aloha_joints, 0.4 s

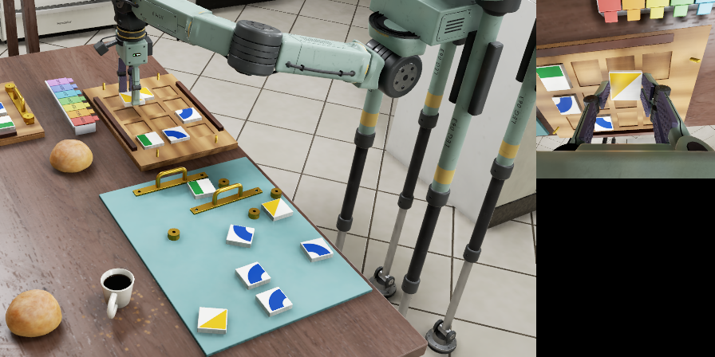R joints 1 105 97 80 73 86 -71, 667 -389 72, -1 1 -100, -16 -99 -1, 49. Torso joints 574. Base. Camera 1369 1023 986, -51 -63 -59, -82 57 11
[0.022, 1.841, 1.695, 1.404, 1.278, 1.506, -1.237, 0.41, 0.574, 0.000, 0.000, 0.000]

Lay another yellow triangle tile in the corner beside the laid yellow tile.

[0.194, 1.797, 1.740, 1.183, 1.297, 1.502, -1.296, 0.36, 0.574, 0.000, 0.000, 0.000]
